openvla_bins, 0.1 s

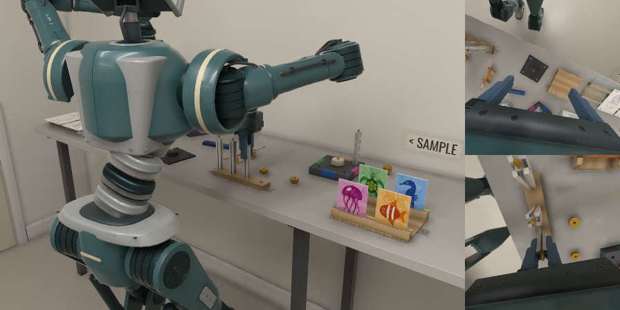R 42 -4 1332, 3 94 35, 63 -29 72, 15. L -272 -249 1452, 1 93 35, -87 -17 47, 110. Base. Camera 562, -1 -94 -35

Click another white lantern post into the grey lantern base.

128 122 126 128 128 128 17 128 128 128 128 128 128 255 128 128 128
